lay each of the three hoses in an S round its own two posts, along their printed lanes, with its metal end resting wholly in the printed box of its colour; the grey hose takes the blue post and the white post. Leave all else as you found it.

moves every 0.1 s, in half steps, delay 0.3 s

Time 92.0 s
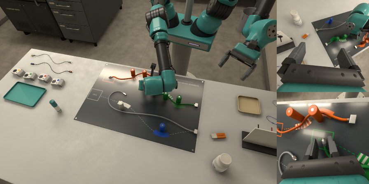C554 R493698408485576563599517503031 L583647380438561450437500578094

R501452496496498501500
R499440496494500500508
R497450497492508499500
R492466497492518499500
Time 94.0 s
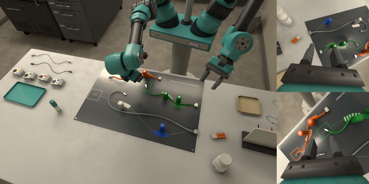C554 R483673403541585535559504420039 L555659370447571454431497573039

R482496492502536494500 L419530473503482497500
R482498492502536494500 L418528474501482496500
R484500490501536496500 L432524477499482497500
R480500491501536496500 L449518483497484497500
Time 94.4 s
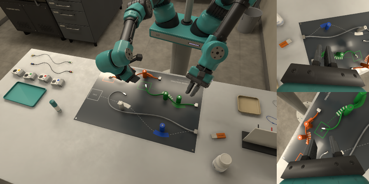C554 R480671402552582523536503407039 L537666365456575451423496563003

R482504490501536496500 L472512489497488495500
R480506491501536496500 L485504495499494497500
R480508491501536498500 L495498496498498499500
R480510491501536498500
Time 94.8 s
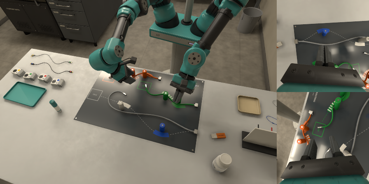C554 R476672400559580509509504401039 L526670361465576445416499554002

R480510491500538500500
R477514492500538500500
R477514492498536499500
R478518490497536501500
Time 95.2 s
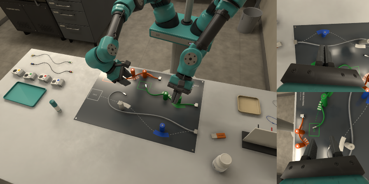C554 R471674398560579492481505402039 L525670360465576444415500553002

R478520490497536501500
R475524492497538503500
R480520496497532503500
R491514497497524503500
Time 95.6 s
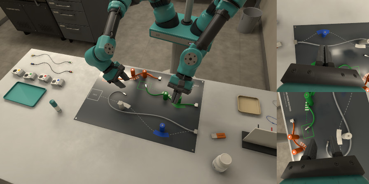C554 R466678396556579475455504411039 L525670360465576444415500553002

R494508498497516503500
R498504499499510504500
R498500499
hold
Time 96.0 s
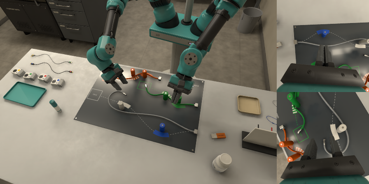C554 R463681395548580463438501421039 L525670360465576444415500553002

hold
hold
R504524499498502499492
R511550498
R513560498500502500500
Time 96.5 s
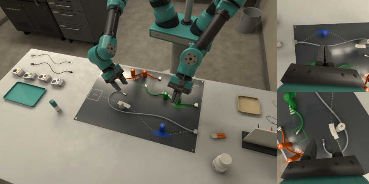C554 R463681395546580462437500423039 L525670360465576444415500553002

R511554498
R507546498500502500500
R504532499
R502520501
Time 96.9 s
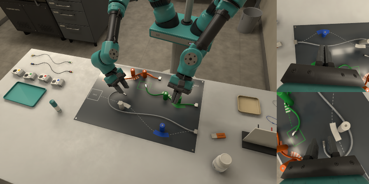C554 R465691394546580461435500424031 L525670360465576444415500553002

R500512500
hold
hold
R500500500500500500469
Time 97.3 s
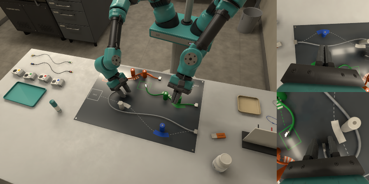C554 R466698394546580461435500424031 L525670360465576444415500553002

hold
hold
hold
hold
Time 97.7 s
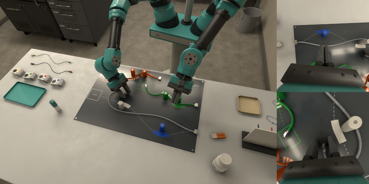C554 R466698394546580461435500424024 L525670360465576444415500553002

hold
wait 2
R498486499499496504500 L500502500
R499470497496490505500
R497458491493484508500 L500504500
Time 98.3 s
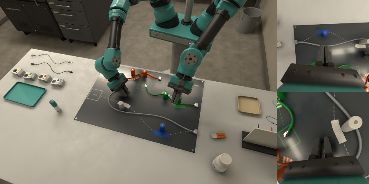C554 R466698394546580461435500424011 L525670360465576444415500553002

R494458487492482512500 L498504499
R491456482490480516500 L498506499
R491460478487478519500 L496506499
R490464473485478520500 L497506497
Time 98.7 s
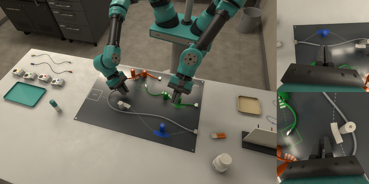C554 R465692393545581462442494419011 L525671360465576444415500553002

R488468473483478520500 L497506497
R489472471483476520500 L498506499
R489476471483478518500 L498506499
R491478472482480517500 L497506497
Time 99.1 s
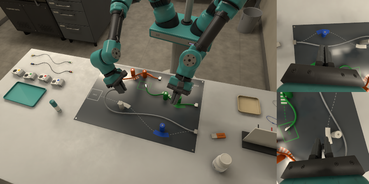C554 R463683388540583460458478412011 L524672360465576444415500553002

R489476471480480516500 L497506497
R491476470480480516500 L496506499
R493476470480478516500 L496508499
R494474473482480517500 L496508499
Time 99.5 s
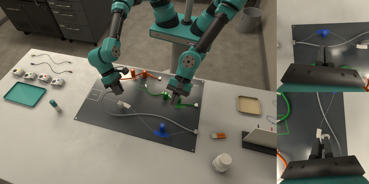C554 R461677381535582455478461411011 L524673360465576444415500553002

R496468475482480517500 L494508500
R503458480483478518500 L494510500
R507450485486478516500 L491512501
R505432497490476516500 L488514504
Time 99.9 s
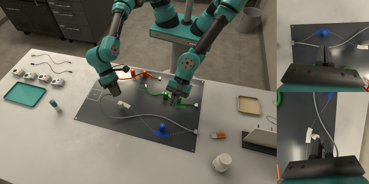C554 R459671375532580449498447415011 L523675359465576444415500553002

R501418511493476515500 L485516508
R496408520493478515500 L482514509
R494404523495480515500 L478514508
R494402525493482515500 L476514509
